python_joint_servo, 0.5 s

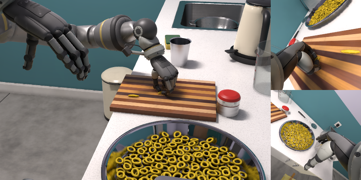R joints 138 47 -80 124 -93 96 -104, 526 -116 288, 0 0 -100, 100 0 0, 81, tips 13 -10 103, 18 89 104, 3 90 105, -11 90 102, -24 88 86. L joints 61 54 -31 95 75 -71 -18, 657 293 13, 0 0 -100, -76 64 0, 1, tips 14 -28 90, 16 -47 91, 6 -36 60, -8 -34 53, -18 -33 48. Torso joints 191. Camera 747 -549 510, -18 85 -50, 98 20 -1
right.servo_j([2.412, 0.819, -1.397, 2.164, -1.621, 1.681, -1.807])
right.gripper.move(0.081)
right.move_thumb(0.013, -0.010, 0.103)
right.move_index(0.018, 0.089, 0.104)
right.move_middle(0.003, 0.090, 0.105)
right.move_ring(-0.011, 0.090, 0.102)
right.move_little(-0.024, 0.088, 0.086)
left.servo_j([1.057, 0.947, -0.537, 1.663, 1.307, -1.238, -0.307])
left.gripper.move(0.001)
left.move_thumb(0.014, -0.028, 0.090)
left.move_index(0.016, -0.047, 0.091)
left.move_middle(0.006, -0.036, 0.060)
left.move_ring(-0.008, -0.034, 0.053)
left.move_little(-0.018, -0.033, 0.048)
torso.move(0.191)

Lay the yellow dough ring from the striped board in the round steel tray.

left.servo_j([1.069, 0.949, -0.534, 1.670, 1.311, -1.254, -0.299])
left.gripper.move(0.000)
left.move_thumb(0.014, -0.031, 0.090)
left.move_index(0.015, -0.044, 0.091)
left.move_middle(0.006, -0.036, 0.058)
left.move_ring(-0.008, -0.034, 0.052)
left.move_little(-0.017, -0.034, 0.047)
